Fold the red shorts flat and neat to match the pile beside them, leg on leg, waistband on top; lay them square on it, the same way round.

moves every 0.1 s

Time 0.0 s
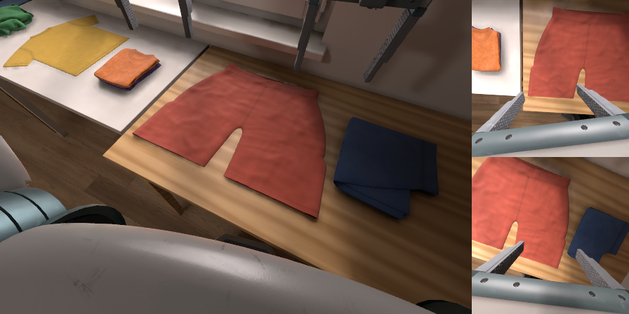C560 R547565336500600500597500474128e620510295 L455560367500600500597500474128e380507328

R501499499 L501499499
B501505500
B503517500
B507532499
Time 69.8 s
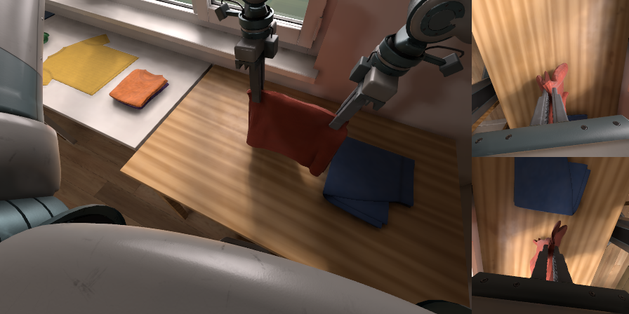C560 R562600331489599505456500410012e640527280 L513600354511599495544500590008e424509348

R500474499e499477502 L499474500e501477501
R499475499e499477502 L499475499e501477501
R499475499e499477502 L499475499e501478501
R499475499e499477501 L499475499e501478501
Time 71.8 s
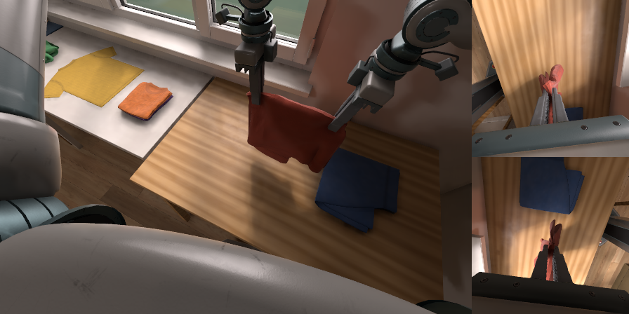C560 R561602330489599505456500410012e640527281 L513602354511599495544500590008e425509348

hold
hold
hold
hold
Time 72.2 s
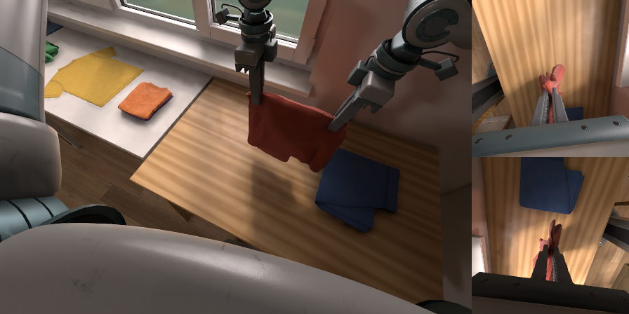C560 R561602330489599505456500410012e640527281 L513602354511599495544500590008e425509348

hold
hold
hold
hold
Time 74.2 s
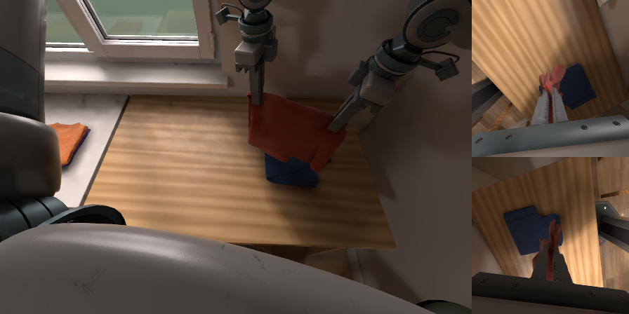C560 R561601330489599506456500410012e639527280 L513601354511599495544500590008e424509348

B501501452
B501501465
B500500479
hold
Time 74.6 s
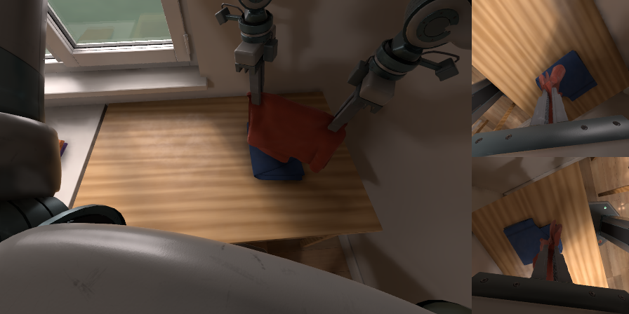C560 R561602330489599505456500410012e639527281 L513602354511599495544500590008e424509348

hold
hold
hold
hold
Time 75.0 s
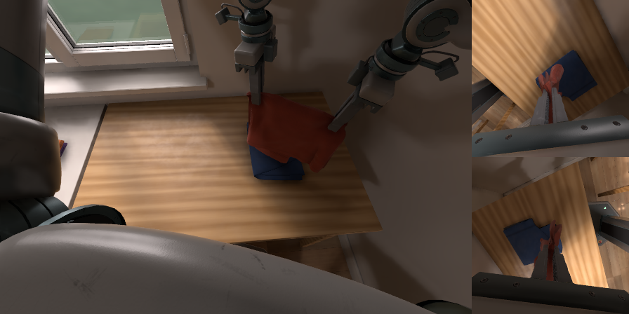C560 R561601331489599505456500410012e640527280 L513602354511599495544500590008e425509348

hold
hold
hold
R499499499 L499499499
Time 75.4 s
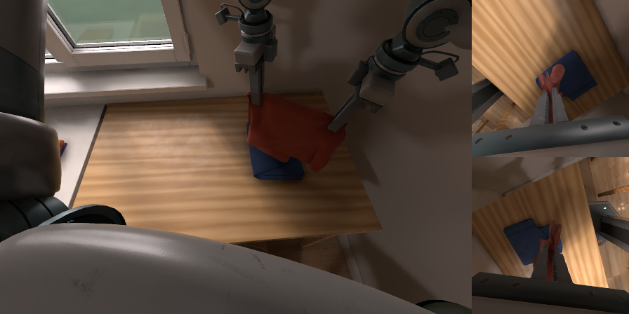C560 R561601330489599505456500410012e640527281 L513602354511599495544500590008e425509348

hold
hold
hold
hold
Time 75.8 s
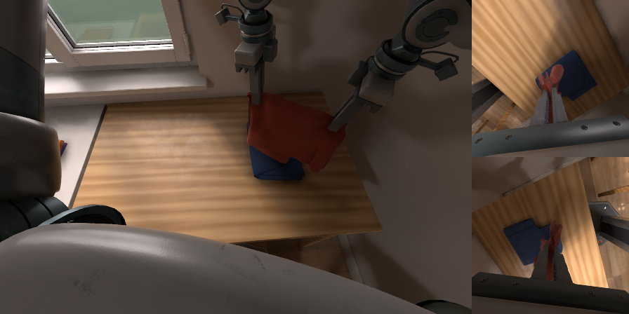C560 R561602331489599505456500410012e640527281 L513602354511599495544500590008e425509348

hold
hold
hold
hold
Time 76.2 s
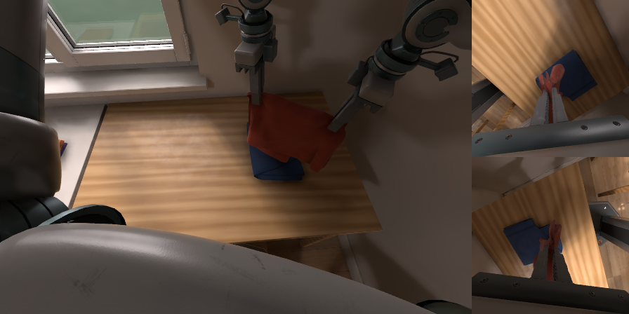C560 R561602331489599505456500410012e640527281 L513602354511599495544500590008e425509348

hold
hold
hold
hold
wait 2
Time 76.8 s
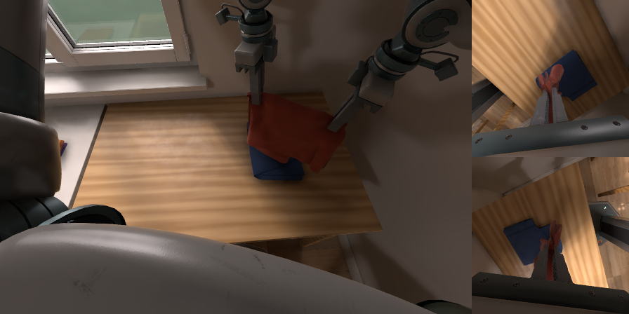C560 R561602331489599505456500410012e640527281 L513602354511599495544500590008e425509348

hold
hold
hold
hold
L500499499
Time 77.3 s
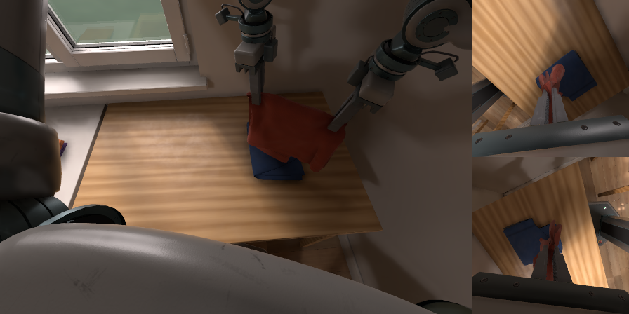C560 R561602331489599505456500410012e640527281 L513602354511599495544500590008e425509348

R500499499 L501499500
R502499499501502499500 L503499502501502500500
R503499499501503499500 L504499504501503499500
R504499498502504499500 L507499506502504499500
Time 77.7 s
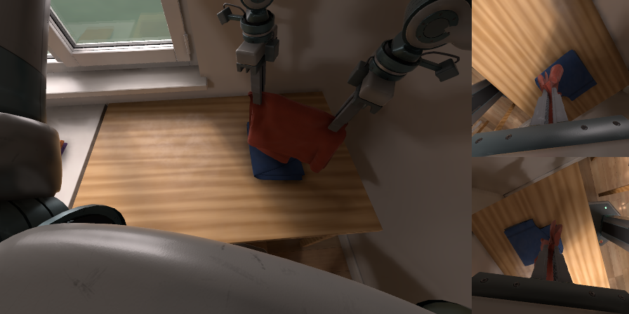C560 R562602331490599506454501411012e640526280 L514602355511599495546499589008e426510348

R504499498502505499500 L509499507502505499500
R505500498502506499500 L511499508503506499500
R506500498503507498500 L512499510503507498500
R507500499503508498500 L514499511503508498500
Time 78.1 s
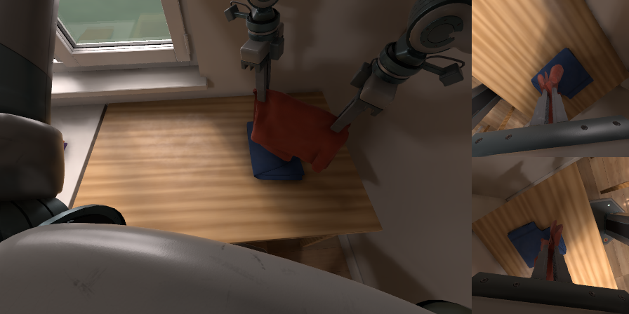C560 R564602330491599510448504415012e641526279 L518602358512599497552496586008e429511349

R508499499503508498500 L515500512503509498500
R508499499503509498500 L517500513503509498500
R509500499504509497500 L519500514504509497500
R509500499504510497500 L521499515504510496500
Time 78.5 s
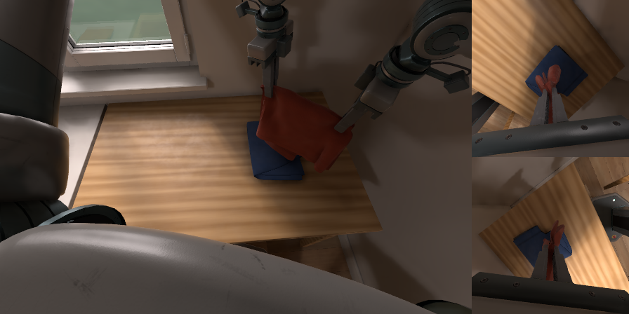C560 R567602330495599514439508421012e642526277 L524602363514599499560492579008e433513351

R509500499504511497500 L521500516504511496500
R509500500503511497500 L522500516504511496500
R509500501504512496500 L523500516504512496500
R508500500503512496500 L525500516504512496500e519510503
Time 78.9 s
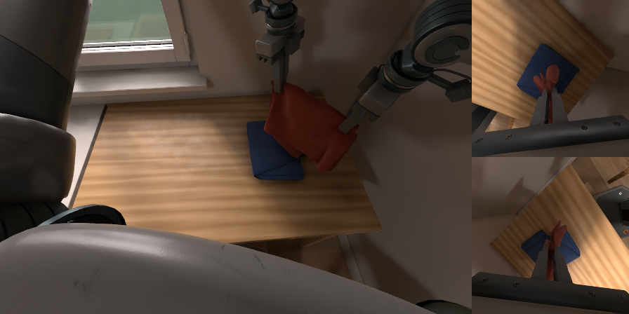C560 R571603331501598519430514430011e642526276 L532603369519598501570486570008e438517352

R508500501504512495500 L525500517504512496500
R508500501503512495500e496494505 L526500516504512496500
R509500502504512495500 L526500516504512495500
R508500502503512495500 L527499516504513495500
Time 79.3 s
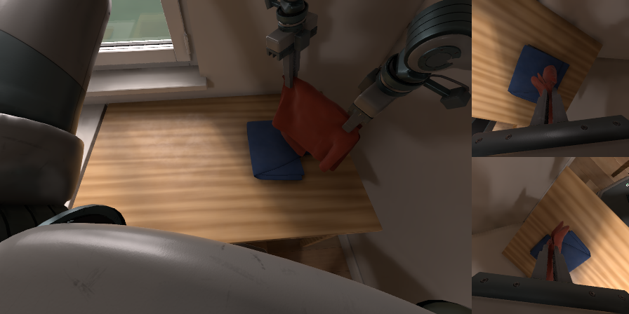C560 R574603332510597522421521442011e641524277 L542603375523597502579480558008e445521353

R508500502503513495500 L527500516504513495500
R507500502503513495500 L527500515504512495500
R507500503503512495500 L527500515504512494500
R507500503503512495500 L527500514503512494500
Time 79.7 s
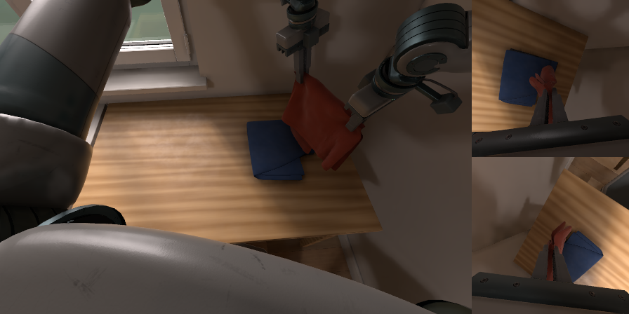C560 R577604333519595523415528456011e639523280 L552604380529596501585473544008e452526353

R507500503502512495500 L527500513503512494500
R506500503502512495500 L526500512502511495500
R506500504502511495500 L525500512502511495500
R505499504502510495500 L524499511502511495500
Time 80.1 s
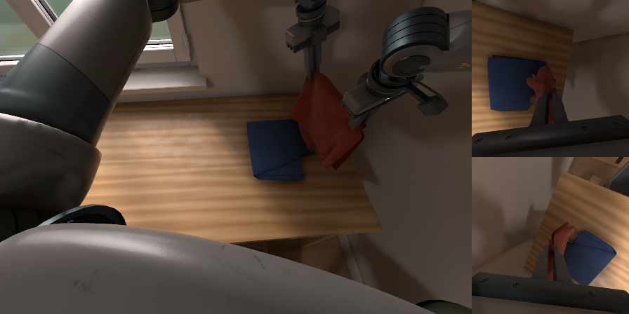C560 R580604334527593522411534469011e636522284 L562604385535594499589467531008e459533353

R505499504501510496500 L523499510502510495500
R504499504501510496500e489496511 L522499509502509495500
R504500504501509496500 L520499508502509496500
R503499504501508496500 L519500507502508496500
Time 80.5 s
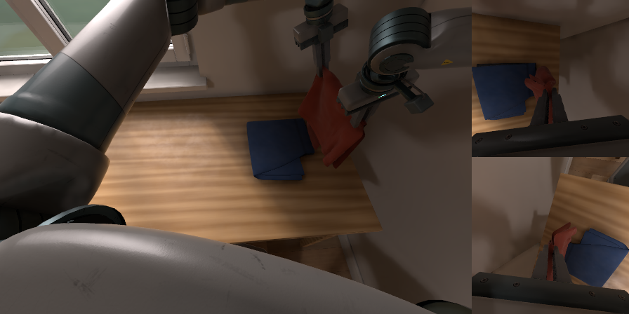C560 R581605336534592520410538479011e632521287 L569605388539592496590462521008e467538352

R503499503501508496500 L517499507502508496500
R502499503501507497500 L515499506501507496500
R502499502500506497500 L513499505501506497500
R501499502500505498500 L510499504501504497500
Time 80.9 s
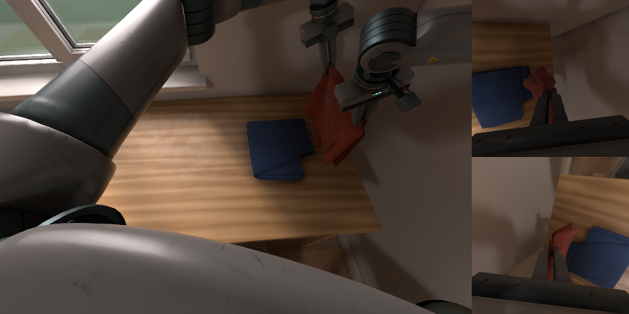C560 R583605338540590517410542489011e629521290 L576605391543590493590458511008e475542350

R501499501500504498500 L508499502501504498500
R500499501500503498500 L504499501
L503498500501502499500
R499499499
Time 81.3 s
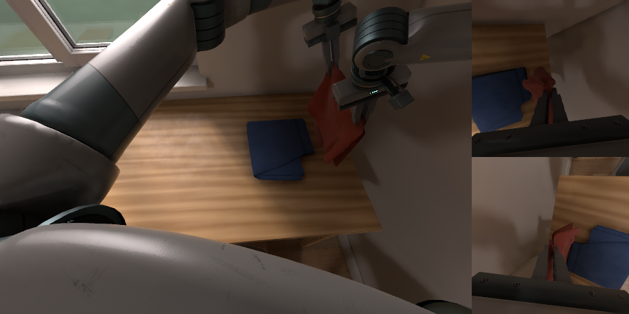C560 R584605339542589516410544492011e628521292 L579605392544589491590457508008e479543348

hold
hold
hold
hold
hold
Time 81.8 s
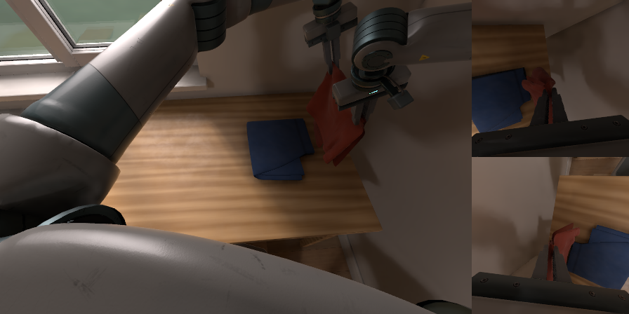C560 R584605339542589516410544492011e628521292 L579605392544589492590456507008e479543348

hold
L498498499
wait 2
R502500499501500498500 L502500499500500498500
R506502499501500497500 L505502499500500496500
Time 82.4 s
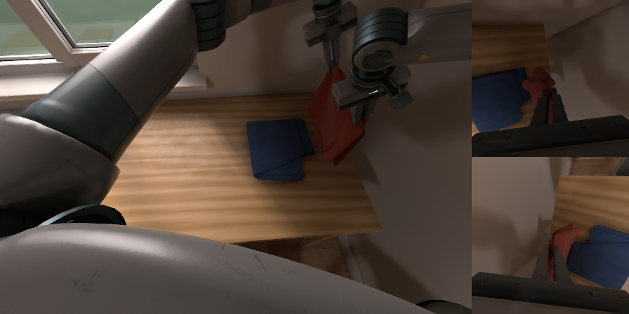C560 R584605339543589516411544492011e628521292 L580605392545589492589456507008e479543348

R509504500501500496500 L508504500501500495500
R509505500500500495500 L508505500501500495500
R509507500500501494500 L508507500501500495500
R507508499500500494500 L507509499501500494500
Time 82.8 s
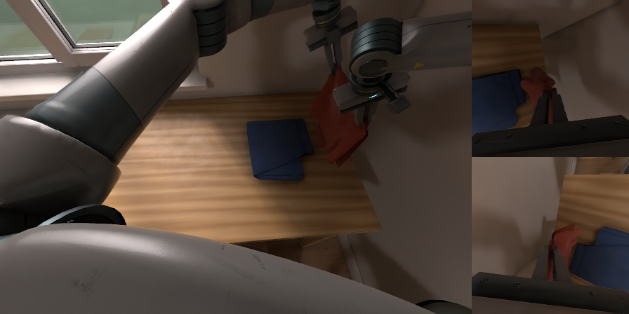C560 R587608339547587516413549493010e628522292 L583607393549587492587451507008e480546348

R505510499501500494500 L505510500501500494500
R503511499501500494500 L502511499501500494500
R502514499501500494500 L501513499501500494500
R500515499500500495500 L500514499501500494500
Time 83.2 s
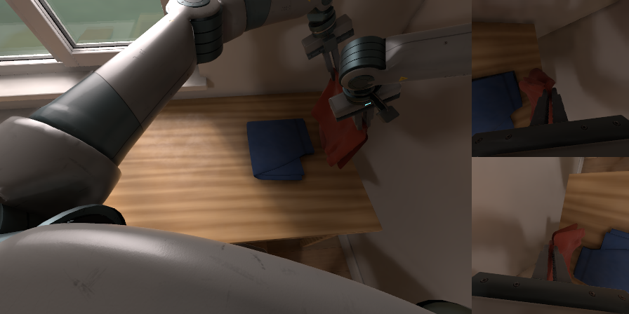C560 R590612339553583517417555493010e625525295 L585612393555583493583445507008e477551349

R498516499500500496500 L498515499
R496515499 L495515499
R493514498 L492514498500500498500
R489514497500500499500e490510511 L489514497
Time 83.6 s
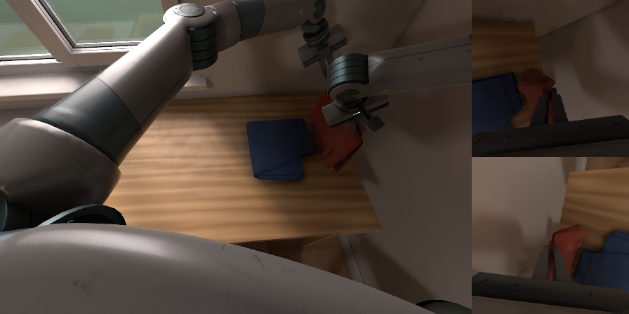C560 R589618339556581517419558493010e623529299 L584618393558581493581442506008e474555350

R486514497e486509513 L486513498
R483514498 L483512498
R481513498 L481513498
R480513497 L480513497500500499500
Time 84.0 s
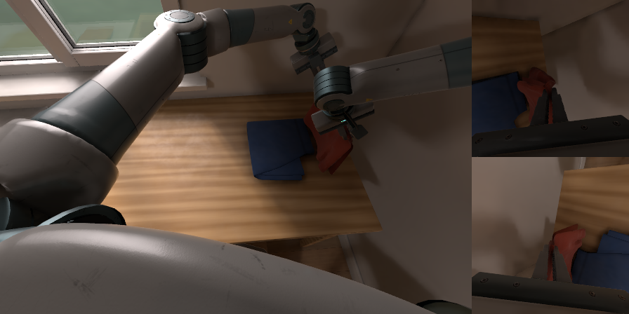C560 R584623339557581517419558493010e618532303 L580623392559581493581442507008e468559352

R480512497 L480513497
R480512496 L479512497
R481512497 L481512497e486506503
R481512497 L481512497
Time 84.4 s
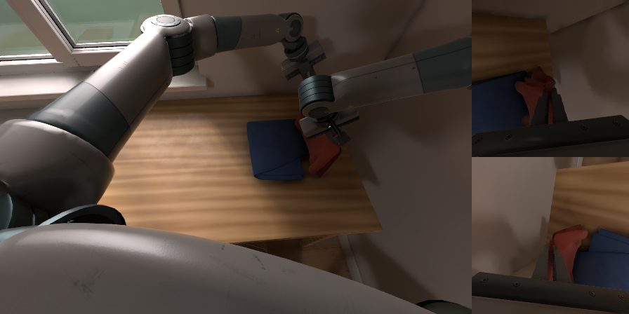C560 R577628338557581517419558493010e613537308 L573628392559580493581441507008e460561354

R482511497500500499500 L481511497
R481509497 L481509498
R481508497 L480507497
R480506497 L480505497
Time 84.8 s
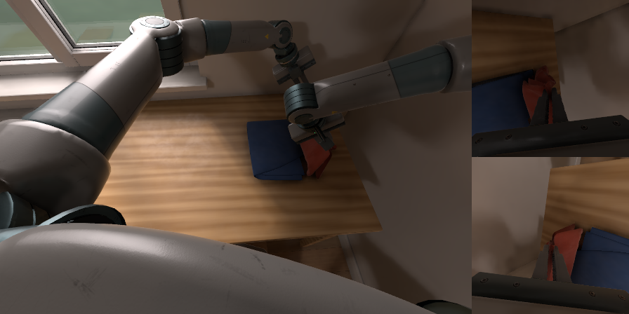C560 R572632338557580517420559493010e607540312 L567632391559580493581441507008e453562354

R480504497 L480504497
R480503497 L480503497
R480503497 L480502497500500499500
R481502497500500499500 L480502497
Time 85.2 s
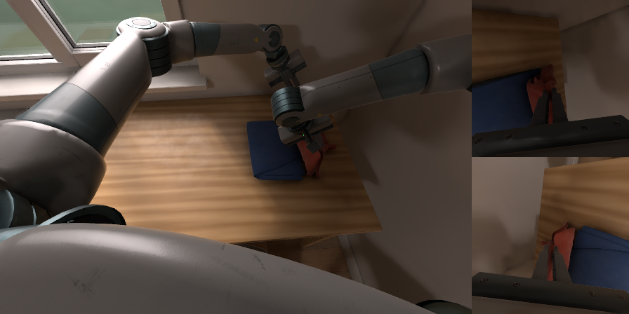C560 R564634337557580517420559493010e601543315 L560634391560580493580441507008e446563355

R481502497e479503509 L481502497
R482502497 L482502497501500499500
R483503497e481500507 L483502498
R485504497501500499500e480499507 L485503498500500499500e488505499
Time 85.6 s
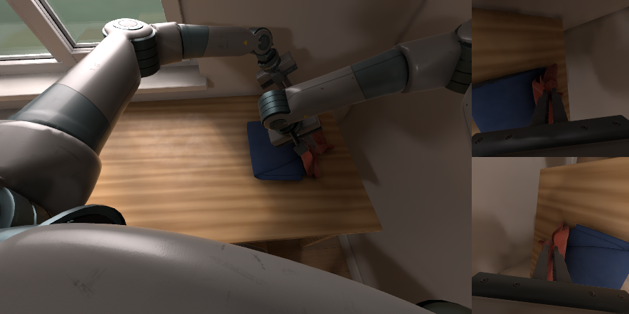C560 R558635336558580517420560493010e594543318 L553635390560579493580440506008e439563355

R486505497e480497507 L486504498500500499500
R487505497500500499500e478496507 L488504498
R488506497 L488507497500500499500
R489505498500500499500 L489506498
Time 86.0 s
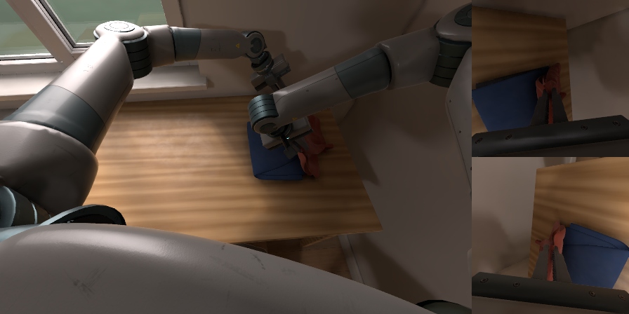C560 R553637336559579517421561494010e587542320 L549637390561579493579439506008e434565355

R491506498 L490506498500500499500
R492506498 L492504498
L495502499
hold
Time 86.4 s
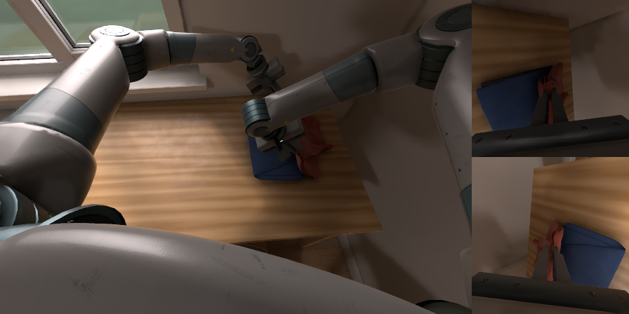C560 R550639336560578517421562494010e583545321 L546639389562578493579439507008e431567354

hold
hold
hold
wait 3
R497502498 L497501498
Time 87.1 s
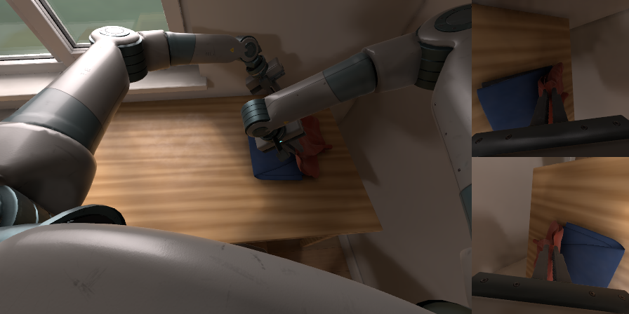C560 R550639336560578517421561494010e583545322 L546639390562578493579439507008e431567354

R493504498500500499500 L494504498500500499500
R490507497 L490507498
R488508498 L487508498
R487509497500500499500 L486509498501500499500
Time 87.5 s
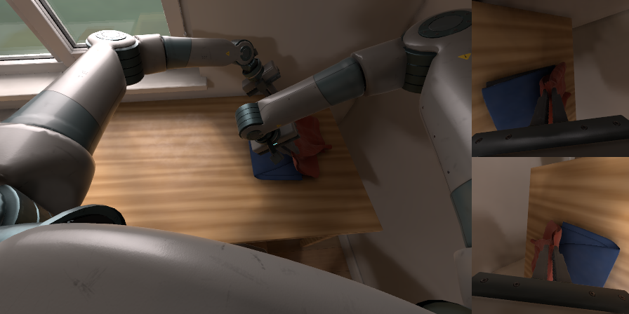C560 R547642336561578517422562494010e580547322 L543642389562578493578438507008e428568354

R486510497 L486509497
R485511497 L485510497501500499500
R484512497500500499500 L484512498500500499500
R483513497 L483513497
